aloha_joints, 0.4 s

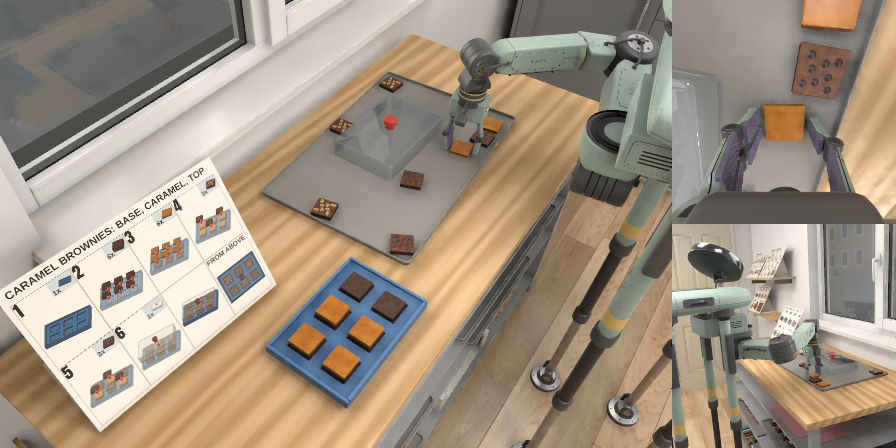R joints 94 98 -79 130 -77 93 -51, 544 -166 23, 0 0 -100, -100 2 0, 60. Torso joints 609. Base. Camera 340 1008 989, 29 -61 -74, -90 -43 0
[1.633, 1.704, -1.386, 2.271, -1.349, 1.625, -0.895, 0.50, 0.609, 0.000, 0.000, 0.000]

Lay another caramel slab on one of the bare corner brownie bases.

[1.632, 1.704, -1.386, 2.271, -1.350, 1.625, -0.895, 0.38, 0.609, 0.000, 0.000, 0.000]
